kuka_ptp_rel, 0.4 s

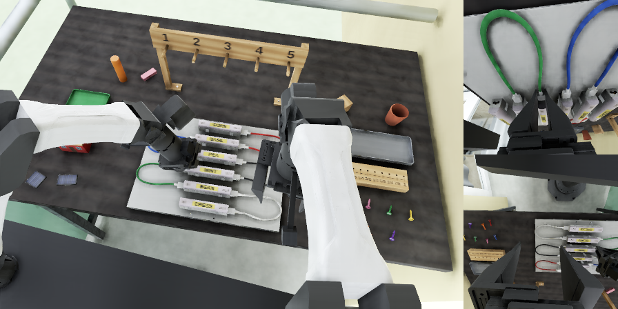R joints 12 4 97 78 92 11, 308 -247 198, 3 -3 -100, 0 100 -3, 75. L joints 36 37 94 31 72 -47, 407 18 15, 4 -42 -91, 100 8 1, 14. Camera 99 -177 781, 45 8 -89, 23 -97 3

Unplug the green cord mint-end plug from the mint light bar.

L: PTP_REL {A1 -0.15, A2 -0.11, A3 -0.02, A4 0.63, A5 0.25, A6 -0.65}
L: GRIP(3.9)
